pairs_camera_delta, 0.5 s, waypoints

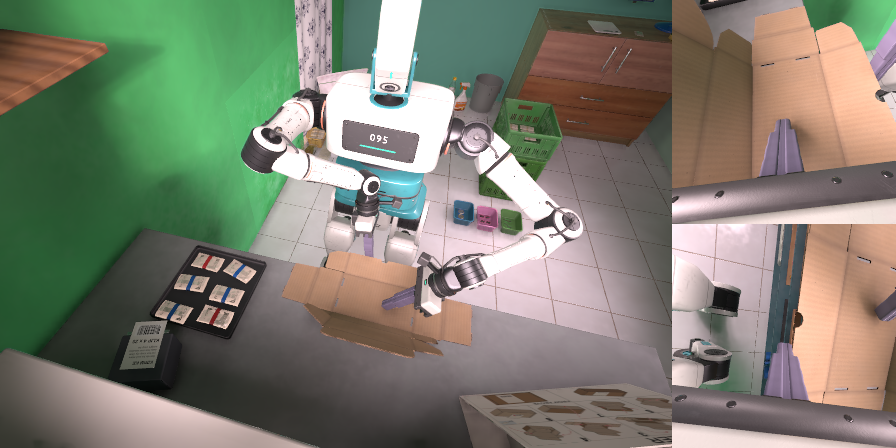R 105 104 1074, 8 84 53, -27 53 -80, 0. L 144 224 947, -63 43 64, 24 -68 69, 0. Base. Camera 878, 2 -66 -75

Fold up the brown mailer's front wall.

R: position x=-10 y=-7 z=-68 rotation rx=+2.2 ry=+4.0 rz=-5.1 | L: position x=+1 y=+7 z=+10 rotation rx=+0.3 ry=+0.7 rz=-0.7 grip=+1 | base forward=+0 left=+0 turn_left=+0.0
